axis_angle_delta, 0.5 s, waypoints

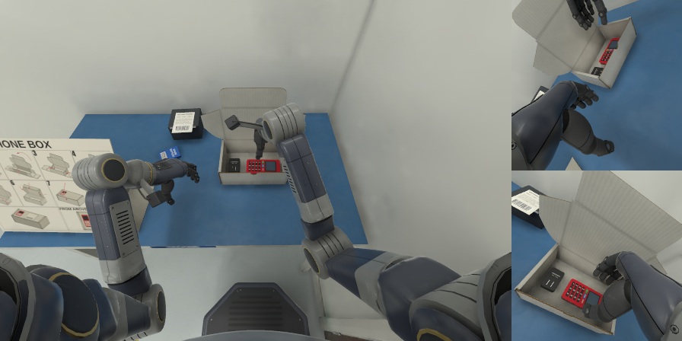R 534 -8 955, 1 16 -99, 100 0 1, 54, tips 15 13 124, 21 81 125, 4 82 126, -12 80 122, -27 81 109. L 408 211 914, -1 0 -100, -81 58 1, 78, tips 15 0 124, 21 -93 126, 4 -93 125, -13 -94 122, -27 -95 107. Base. Head 0 55. Camera 105 0 1444, 57 0 -82, 0 -100 0

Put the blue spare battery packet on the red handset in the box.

right position: 0.8 -10.7 5.0; rotation: 1.00 0.05 0.00 11.6; gripper: 3.6; thumb: 0.0 0.9 0.0; index: 0.0 -1.0 0.0; middle: 0.0 -1.0 0.0; ring: 0.0 -0.8 0.0; little: 0.0 -0.7 0.0
left position: 10.1 4.0 0.7; rotation: 0.01 -0.02 1.00 29.8; gripper: 7.7; thumb: 0.0 0.0 0.0; index: 0.0 0.1 0.0; middle: 0.0 0.1 0.0; ring: 0.0 0.1 0.0; little: 0.0 0.0 0.1
base: 0.0 0.0 0.0
head: -0.5 -0.3
